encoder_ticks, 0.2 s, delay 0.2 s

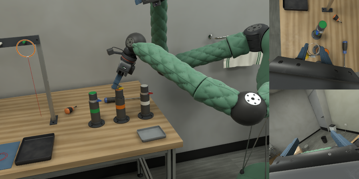R joints 66 30 -17 112 -104 67 16, 774 -135 567, 56 83 -7, 80 -56 -19, 110. L joints 78 6 -61 77 -128 89 37, 945 -178 212, 45 -20 -87, -40 -92 1, 40. Torso joints 558. Camera 1218 856 609, -31 -88 -37, -93 35 -6
2800,2389,1852,3327,864,2808,2234,110,2941,2118,1350,2925,593,3064,2469,40,558

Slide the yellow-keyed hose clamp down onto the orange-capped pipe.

2801,2388,1851,3327,863,2808,2234,110,2946,2057,1332,2910,513,3140,2673,36,557
